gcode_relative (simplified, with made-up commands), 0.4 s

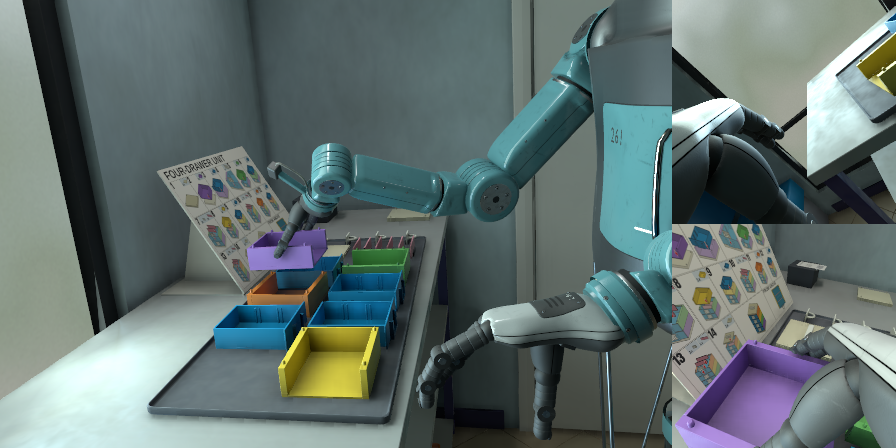R 632 -307 910, 57 -11 -82, -19 -98 0, 96, tips 16 -14 122, 21 113 120, 4 112 123. L 388 243 883, 42 0 -91, -91 0 -42, 96, tips 15 12 123, 21 -106 124, 4 -106 125. Base. Camera 490 705 1184, 5 -97 -23, -100 -2 -9

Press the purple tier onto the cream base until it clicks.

T1 G91 G1 X0.0 Y0.0 Z0.0 A0.0 B0.0 C0.0 S95.9
T1 M100 (thumb) -1.1 -1.0 0.0
T1 M100 (index) 0.5 -1.6 0.0
M100 (base) -25.0 -119.4 0.0
